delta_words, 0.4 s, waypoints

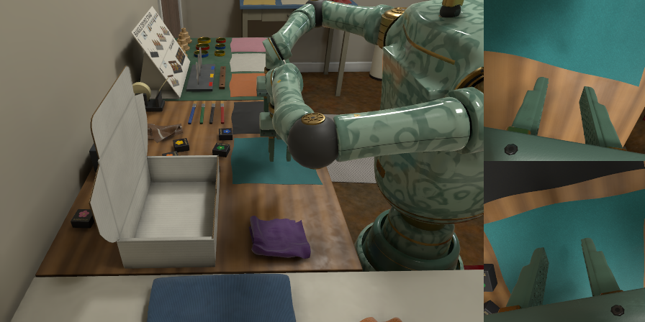R 98 546 1043, 0 100 0, 100 0 0, 36. L 100 557 828, 1 100 -1, 100 -1 0, 34. Base. Camera 648, 0 57 82, 100 0 0

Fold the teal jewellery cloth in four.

R left 1 down 29 away 5 L down 24 away 3 tipaway 0 B500500500
